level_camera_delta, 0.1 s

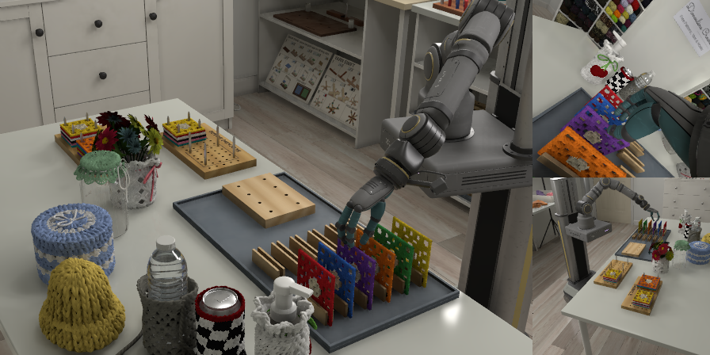R 170 697 1140, -17 98 -11, -83 -21 -52, 19, tips 13 24 105, 18 56 106, 4 56 106. Base. Camera 828, 1 45 89, 100 -1 0

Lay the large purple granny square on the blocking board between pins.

R499500501t500500500i500500500m500500500 B500500500
